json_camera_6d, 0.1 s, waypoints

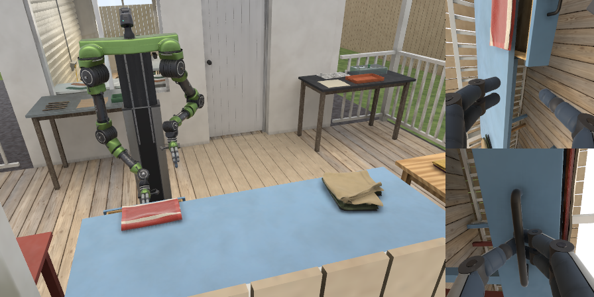R -447 347 1876, 24 53 -81, -1 -84 -55, 0, tips 0 -3 143, 12 1 145, -12 1 145. L -283 86 1949, 23 84 -49, -10 52 84, 50, tips 0 34 146, 12 -33 147, -12 -33 147. Base. Camera 1857, -4 -89 -45
{"right": {"position": [-0.447, 0.347, 1.876], "rotation": [0.971, -0.139, 0.194, -0.011, -0.837, -0.547], "gripper": 0.000, "thumb": [0.000, -0.003, 0.143], "index": [0.012, 0.001, 0.145], "middle": [-0.012, 0.001, 0.145]}, "left": {"position": [-0.283, 0.086, 1.949], "rotation": [-0.968, 0.143, -0.206, -0.103, 0.525, 0.845], "gripper": 0.050, "thumb": [0.000, 0.034, 0.146], "index": [0.012, -0.033, 0.147], "middle": [-0.012, -0.033, 0.147]}, "base": [0.000, 0.000, 0.000]}

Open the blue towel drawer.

{"right": {"position": [-0.457, 0.329, 1.911], "rotation": [0.971, -0.140, 0.195, -0.008, -0.832, -0.554], "gripper": 0.000, "thumb": [0.000, 0.018, 0.130], "index": [0.012, -0.016, 0.136], "middle": [-0.012, -0.016, 0.136]}, "left": {"position": [-0.283, 0.086, 1.949], "rotation": [-0.968, 0.144, -0.206, -0.102, 0.526, 0.844], "gripper": 0.049, "thumb": [0.000, 0.034, 0.146], "index": [0.012, -0.034, 0.147], "middle": [-0.012, -0.034, 0.147]}, "base": [0.000, 0.000, 0.000]}
